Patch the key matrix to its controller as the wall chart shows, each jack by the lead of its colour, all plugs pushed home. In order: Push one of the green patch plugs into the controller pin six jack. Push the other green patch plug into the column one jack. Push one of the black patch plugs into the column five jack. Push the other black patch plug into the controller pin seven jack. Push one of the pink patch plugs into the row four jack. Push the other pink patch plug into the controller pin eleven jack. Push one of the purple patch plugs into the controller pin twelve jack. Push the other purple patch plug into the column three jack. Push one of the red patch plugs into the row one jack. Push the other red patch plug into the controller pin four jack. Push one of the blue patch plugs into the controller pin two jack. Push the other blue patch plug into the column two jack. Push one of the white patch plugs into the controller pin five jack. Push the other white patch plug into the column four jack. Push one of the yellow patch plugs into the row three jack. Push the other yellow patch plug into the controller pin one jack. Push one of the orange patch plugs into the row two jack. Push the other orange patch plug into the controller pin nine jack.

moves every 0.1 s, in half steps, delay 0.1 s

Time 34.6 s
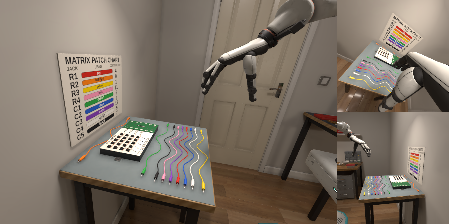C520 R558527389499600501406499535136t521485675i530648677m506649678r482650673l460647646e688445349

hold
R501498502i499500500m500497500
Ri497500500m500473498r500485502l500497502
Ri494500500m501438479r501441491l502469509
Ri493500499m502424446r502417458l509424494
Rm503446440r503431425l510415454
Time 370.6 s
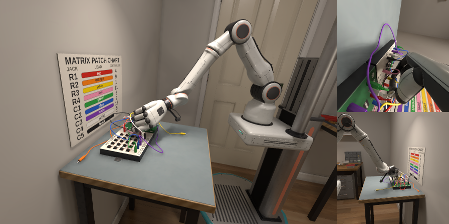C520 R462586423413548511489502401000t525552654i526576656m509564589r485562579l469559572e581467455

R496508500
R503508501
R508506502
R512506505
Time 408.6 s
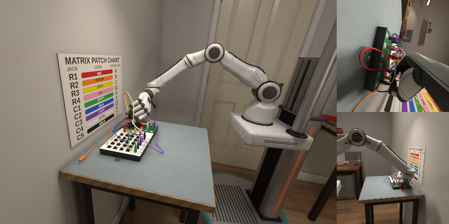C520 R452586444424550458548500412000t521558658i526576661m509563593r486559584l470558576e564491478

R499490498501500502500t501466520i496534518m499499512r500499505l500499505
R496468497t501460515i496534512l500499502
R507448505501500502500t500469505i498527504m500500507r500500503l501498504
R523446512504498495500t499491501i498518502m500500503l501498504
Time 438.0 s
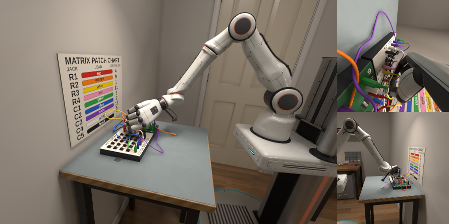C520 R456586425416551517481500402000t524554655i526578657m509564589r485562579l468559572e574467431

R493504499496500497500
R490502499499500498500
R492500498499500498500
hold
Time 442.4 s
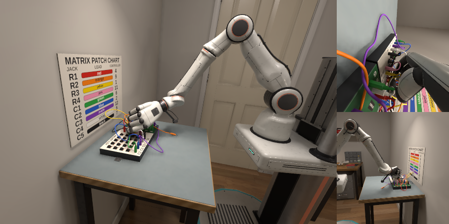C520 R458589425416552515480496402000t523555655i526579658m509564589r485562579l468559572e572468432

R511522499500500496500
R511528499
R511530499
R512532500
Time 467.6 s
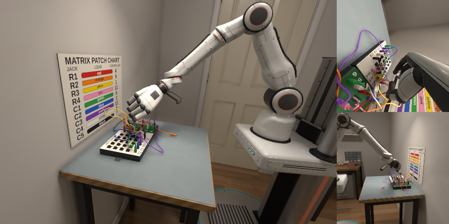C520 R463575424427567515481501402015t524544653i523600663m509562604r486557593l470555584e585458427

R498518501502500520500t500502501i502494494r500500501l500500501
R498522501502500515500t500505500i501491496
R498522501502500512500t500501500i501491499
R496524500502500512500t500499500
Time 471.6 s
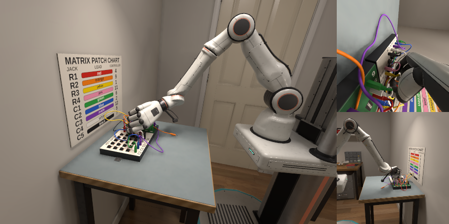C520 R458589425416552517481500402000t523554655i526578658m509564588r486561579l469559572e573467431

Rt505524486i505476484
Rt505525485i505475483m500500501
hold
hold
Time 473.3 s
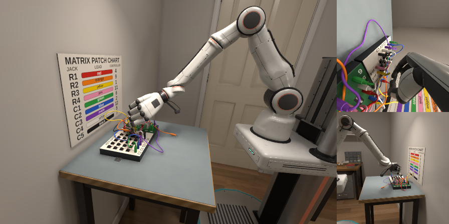C520 R460579426427565518481506402006t523547655i525586657m509563592r486560581l469557574e582460428

R499484507506504465500t500483503i498515499m500500509r500498506l501499504
R501486506506504465500t497484511i497516509m499500508r500496506l501499508
R501486506505504468500t497486517i497516519m499499507r500498505
R503486505504506466500t501490516i498512518l501499505
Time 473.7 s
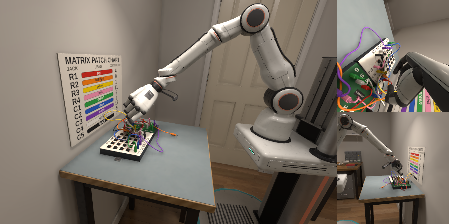C520 R461578427443579522481514403033t522529663i522604663m509563602r486556588l470556581e581460426

R504488507505506463500t501495510i500505510
R502488508506508462500t501499504r500501502
R502490508506510462500m500500501r500501502l500500501
R501498506506508469500t500499500
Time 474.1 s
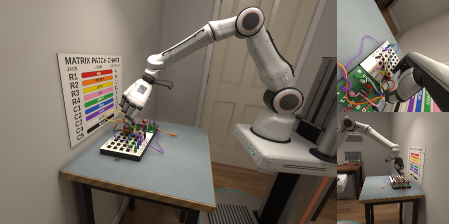C520 R463576429472592529481524405044t522522676i521613678m508562605r486557593l470555584e574465425

R502512508504506482500t500498500
R503526505501504490500
R502532503t499499500
R502534503
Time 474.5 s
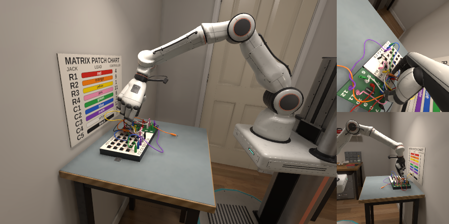C520 R463581431482593531481527406045t522520676i521613678m508562606r486557593l470555585e569470426

R504532503
R505526502500498500500
R507518501500496500500
R509508500501490502500
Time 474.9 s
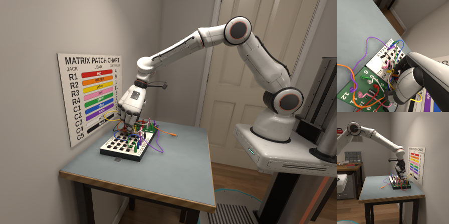C520 R464587431481593530482527405046t521520676i521612678m508562606r486557593l470555585e567472426

R513504499501484502500
R515500498500482500500
R513496499499484498500
R508490498502490499500i500502500
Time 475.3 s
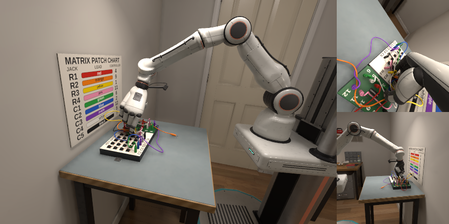C520 R465587431477593528492527404045t521520676i521612678m508562606r486557593l470555585e568471427

R503484498
R501478497500502500500
R496476500499510498500
R493472499499514498500
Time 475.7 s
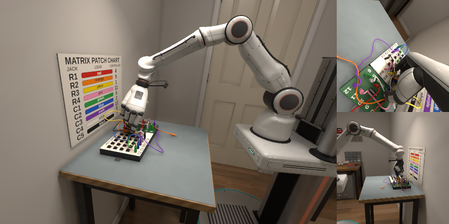C520 R466583430477593528494528404046t521520676i521614678m508562606r486557593l470555585e569470426

R492470498500514500500
R495478498501510502500i500499500
R498488501500506500500
hold
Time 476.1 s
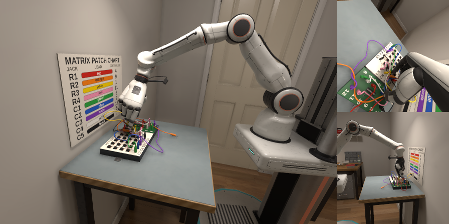C520 R464578430481593530485528405046t521520676i521613678m508562606r486557593l470555585e570469425

R503500501
hold
hold
R502496499498498505500t501501499i500497495
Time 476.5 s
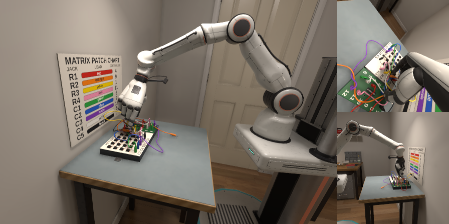C520 R464579430481593530485528405046t521520676i521613678m508562606r486557593l470555585e570469426

R503494498495494512500t501506492i501492485
R504490495493490520500t501511483i502489479
R505486493490488526500t501507484i502491485
R506490490489486529500t500502491i501497493
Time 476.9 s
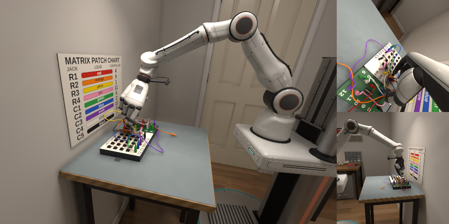C520 R464577428466591524488521403029t523530661i523600657m508562606r486557593l470555585e575464426

R504496491487486530500t501504493i500499499
R503506494487488530500i500499500
R503514494486490528500t502504497
R505518493484490529500t500501499
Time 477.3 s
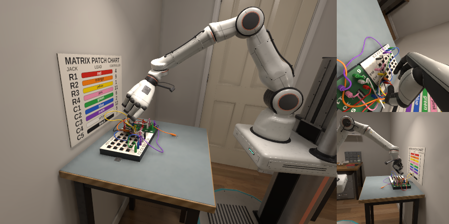C520 R463577426445582511493509401024t524534654i524599656m508562606r486557593l470555585e579462429

R505518493486490528500
R503514496489492522500
R501508497494496515500
R502504499497498506500
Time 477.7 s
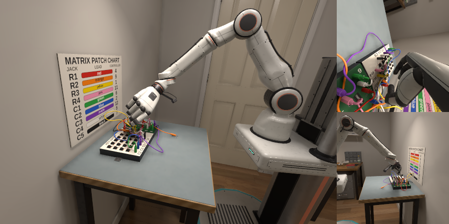C520 R462580424432573502497501400024t523534654i524599656m508562606r486557593l470555585e578463431

hold
hold
hold
R497498499501500493500t501506500i501495500
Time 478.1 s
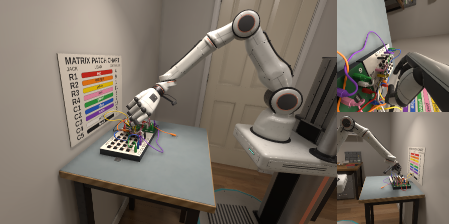C520 R462580424431572501498500400024t523534654i524599656m508562606r486557593l470555585e578464432

R493498499499502482500
R487500498499504473500i501495500
R485500497498504464500i500495500
R483500498499504462500t500501500
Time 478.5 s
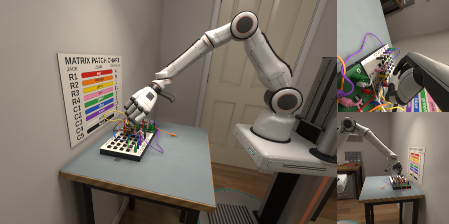C520 R461581424446584502496500400015t524540654i525593657m508562606r486557593l470555585e574467431

R481502499499504462500t500501500i500497500
R481502499496506461500t500503500
R481504499496506461500t500501500i500497499
R484510500497504463500t501505498i501493497m500500497r500501497l501501497
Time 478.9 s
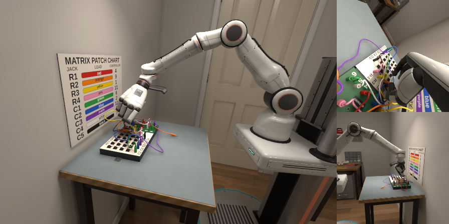C520 R458583424474597502493500400012t524542654i525590657m508561605r486557593l470555585e563478432

R486520499498504467500t500499500i500499500m500501500r500500501l501500500
R488524500497504474500t500503499i500496499m500500499r500500499l500500499
R493526499498502480500t500499501i500503501m500500502r500500502l500500501
R497524499t500500501
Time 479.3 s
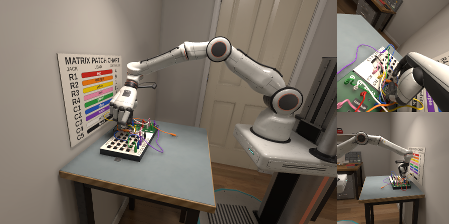C520 R456588424494600501491500400009t524544653i525587656m509561604r486557592l470555584e553494433

R500522500499500498500i500502501
R500514500
R500508500
R500502500
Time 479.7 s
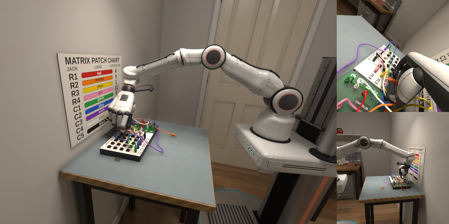C520 R456592424497600500491500400010t524544655i525590657m509561605r486557594l470556584e551497434

hold
hold
R503500501t500504500i500497500
R503502501t500506500i500495500
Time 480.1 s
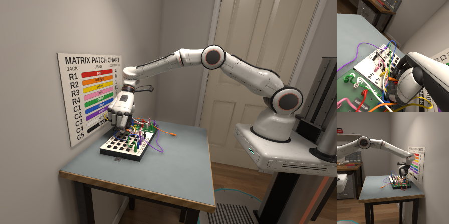C520 R456593424496600500491500400010t524544655i525590657m509561605r486557594l470556584e551497434

Ri500495500
Ri500494500
R502498499t500502500i501494500
Rt500502500i501494500
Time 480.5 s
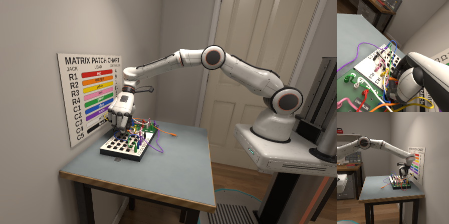C520 R456593424496600500491500400001t524549655i526583657m509561605r486557594l470556584e551497434

Rt500503500i501494500
Rt500504500i500494500
Rt500505499i500500499
Rt500501499i500498499
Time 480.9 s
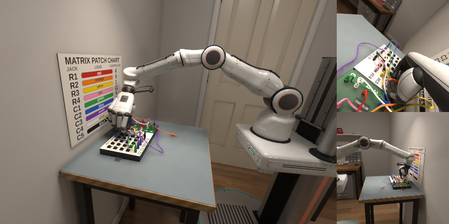C520 R456593424496600500491500400000t524551656i526578658m509561605r486557594l470556584e551497434

Rt501510495i502489494m500501498r500500498l500500499
Rt502518490i504480489m500500495r500500496l500500496
R502496499t503525486i505476484r500500496l501501496
R503492501t502520489i504479487m500500495r500500496l501501496
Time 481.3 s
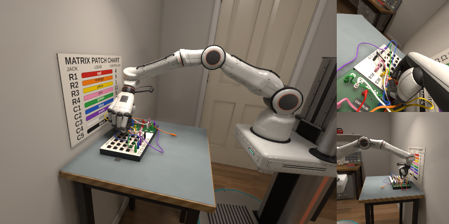C520 R456593424496600500491500400000t525553654i526576657m509562601r486557591l470556582e551497434

R503486501501500502500t501516492i503483490m500500496r500500496l501501496
R503478501501502506500t501512494i502487493m500500496r500500496
R504470500501504513500t501511495i501488493m500500496r500501496l500501497
R505466502501504518500m500500496r499501496l500501497
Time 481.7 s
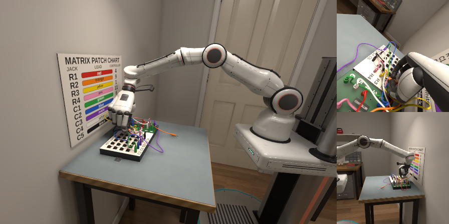C520 R456589424491600501489500401000t525553655i526576657m509562596r486557585l470557577e554491433

R505470502502504515500t501513494i503487492m500500496r499501496l500501497
R504480500501502511500t501512494m500500496r499501496l500501497
R503490501t501514493i502485491m500501497
Rt501511494i501488493m500502498r500502498l500501498
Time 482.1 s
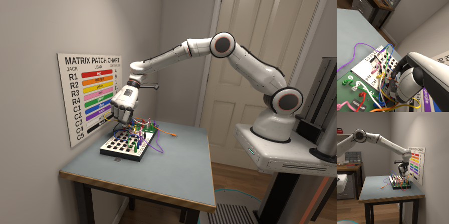C520 R456584424483598502488500401000t525553655i528576658m509562591r486558580l469559573e559483432

Rm500502498r500502499
Rt501512494r500502499
Rr499502499
R502498499501500502500
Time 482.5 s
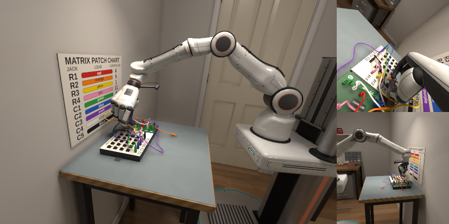C520 R456584424483599502488500401000t525552655i527576658m509564589r486560579l469559572e559484433

R503498501502502508500
R504496500502502515500
R507494501500502525500t502513493i502487492
R507496501501502534500
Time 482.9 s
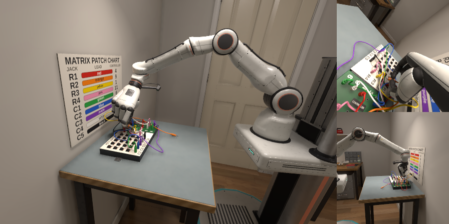C520 R455584424475597503487500401000t525552655i527576658m509564589r485561579l469560572e563478432

R508498502503504537500
R508498502503504537500t502516492i502484491
R508498502503502537500t502518490i503482489
R508498502503502537500
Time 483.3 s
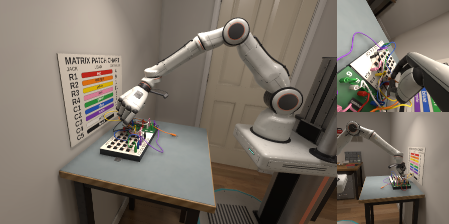C520 R455583424449586505485497401000t525552655i530576658m509564589r485561579l469560572e572469431

R508500502504504537500t502514493i499486492m500500499r500501499
R508500502505504538500t503516492i502484490
R505500502505504538500t504518490i504482488m500501500
R505500502504504537500t504521488i503480486m500500501
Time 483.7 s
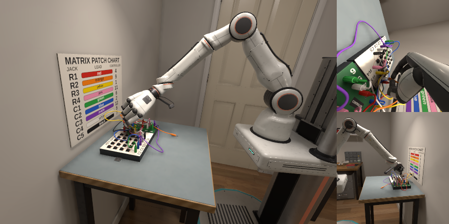C520 R455582425425566510482495402000t525552655i529576658m509564588r485562579l469560572e575465431

R505502502504504537500t504523486i502478484r500500501
R505504502503504535500t504526485i505476484
R503510501502502524500
R501516502502500512500
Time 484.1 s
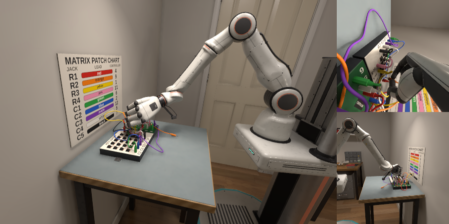C520 R455583425413547514480493402000t524552655i526576658m509564589r486561580l469559572e573467432

R501518502t505524485i505478484r500500499
R503512501t504520489i504481488m500501499r500501498
R503506501t503516491i503485490m500501497r499501497l500501498
Rt502512493i502489493m500501498r499501498l500501499
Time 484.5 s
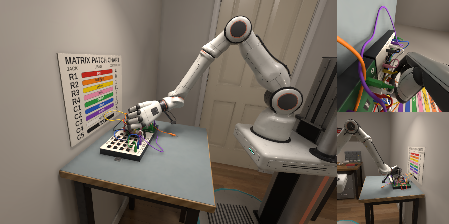C520 R455586426412545514481493402000t525552655i526576658m509565588r486562579l469559572e571470433

Rm500499500r499500500
Rm500499502r500500501l501499501
R502498499
R503492498
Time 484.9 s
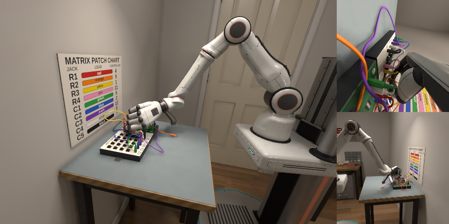C520 R455586426412545514481493402000t524552655i526576657m509564588r485562578l468560571e571470433

R508488498
R514490497
R519496496
R514506497
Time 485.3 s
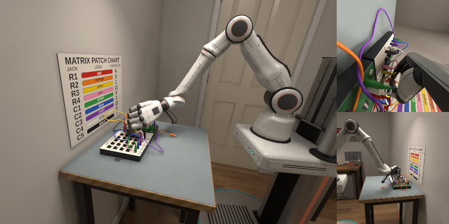C520 R457584425412545514481493402000t524552655i526576657m509564588r485562579l468559571e573468432

R506512499
R501512497
R497508495
R495504491
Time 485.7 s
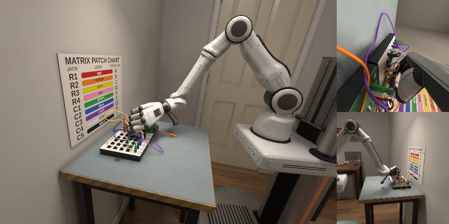C520 R458587424412545514481493402000t524552655i526576657m509564588r485562579l468559571e571469432

R492500490
R490498490t502513494i503488493l501500501
R490498490
R493498492t502514493i503486492m500500501
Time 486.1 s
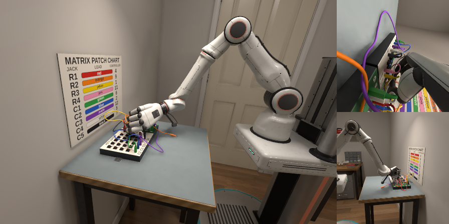C520 R455587422412545514481493402000t524552655i528576658m509564588r485562579l469560572e570470431

R495500496
R499498503t502517492i500484490r500499500
R504496511t502515493i497487493
R508496514i498487492m500500499
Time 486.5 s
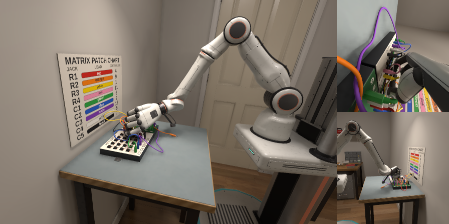C520 R455587423412545514481493402000t523552655i528576658m509564589r486561579l469559572e570470431

R505496513t503514493i501487492
R503496510
hold
hold
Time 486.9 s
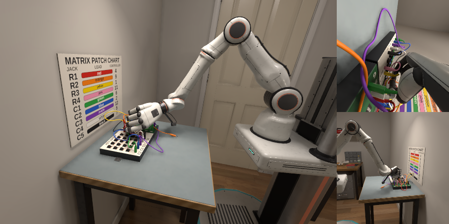C520 R456587425412545514481493402000t524552655i529576658m509564588r486561579l469559572e571470432

hold
hold
hold
R502502499499500503500
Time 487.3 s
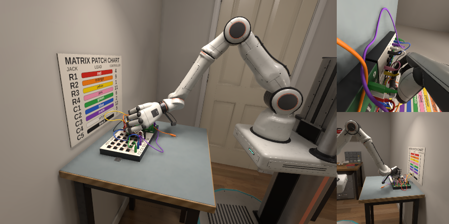C520 R456587425412545514481493402000t524552655i529576658m509564588r486561579l469559572e571470432

R503504498500500504500
R507504501
R510502501t503516492i501484490m500500501
R511500503t503519490i501482488
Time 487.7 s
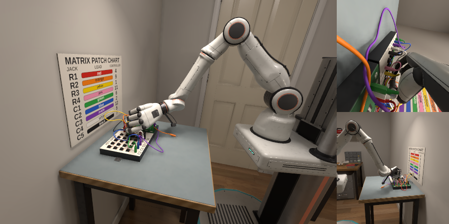C520 R456587425411543514481493402000t523552655i529576658m509564588r486561579l469559572e570470433

R511500503t504518491i503482489
R510500501t503514493i503486491m500500499r500501499
R509500500
R508504498t503516492i503484490
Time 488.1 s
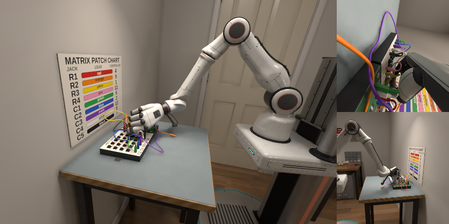C520 R458588425411543514481493402000t523552656i526576658m509564588r486561579l469559572e571470433

R504506500t503514493i503486492
Rt503516492i502484490m500500501
R503502501t504519490i501482488
Rt505521489i502479486
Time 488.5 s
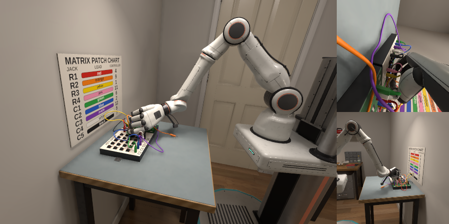C520 R458588425411543514481493402000t523552655i529576659m509564588r486562579l469559572e570470433

Rt505523487i503477484
R502500499501500502500t506526485i505475482
Rt506527485i506474482
hold
